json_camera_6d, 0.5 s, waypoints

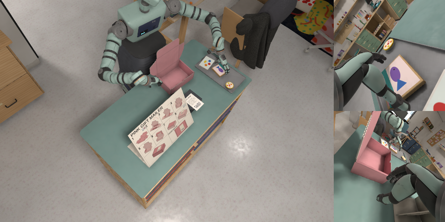R -81 -167 1520, -2 35 94, 94 -31 14, 43, tips 13 12 105, 17 67 105, 3 68 105. L 401 -318 1748, -2 49 87, -58 -71 39, 81, tips 13 23 96, 18 -101 97, 4 -102 98. Base. Camera 2239, 5 -46 -89
{"right": {"position": [-0.081, -0.167, 1.520], "rotation": [-0.343, -0.883, 0.319, 0.939, -0.314, 0.141], "gripper": 0.043, "thumb": [0.013, 0.012, 0.105], "index": [0.017, 0.067, 0.105], "middle": [0.003, 0.068, 0.105]}, "left": {"position": [0.401, -0.318, 1.748], "rotation": [-0.814, 0.498, -0.300, -0.581, -0.714, 0.391], "gripper": 0.081, "thumb": [0.013, 0.023, 0.096], "index": [0.018, -0.101, 0.097], "middle": [0.004, -0.102, 0.098]}, "base": [0.000, 0.000, 0.000]}

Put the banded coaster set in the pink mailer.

{"right": {"position": [-0.081, -0.166, 1.520], "rotation": [-0.343, -0.883, 0.319, 0.939, -0.314, 0.141], "gripper": 0.044, "thumb": [0.013, 0.011, 0.105], "index": [0.017, 0.068, 0.105], "middle": [0.003, 0.068, 0.105]}, "left": {"position": [0.400, -0.311, 1.762], "rotation": [-0.821, 0.487, -0.297, -0.570, -0.718, 0.399], "gripper": 0.081, "thumb": [0.013, 0.019, 0.099], "index": [0.018, -0.095, 0.101], "middle": [0.004, -0.095, 0.102]}, "base": [0.000, 0.001, 0.000]}
